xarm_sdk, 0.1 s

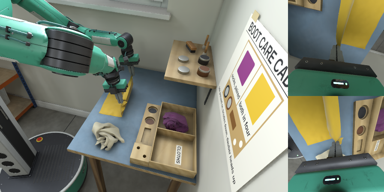R 585 -42 113, 23 -9 -97, 92 -31 25, 1. L 666 169 136, 21 -9 -97, -92 31 -23, 2. Base. Camera 576 -695 731, 15 73 -66, 99 -14 7
right.set_servo_cartesian([584.6, -42.1, 112.7, 165.4, 0.8, 71.2])
right.set_gripper_position(11)
left.set_servo_cartesian([665.6, 169.5, 136.2, -166.6, -0.7, -109.0])
left.set_gripper_position(14)
base.move(0.0, 0.0, 0.0)

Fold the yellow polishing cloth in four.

right.set_servo_cartesian([569.0, -35.8, 110.2, 163.2, 0.7, 71.2])
right.set_gripper_position(0)
left.set_servo_cartesian([646.3, 176.9, 133.5, -164.4, -0.5, -109.0])
left.set_gripper_position(0)
base.move(-0.2, -0.1, 0.0)
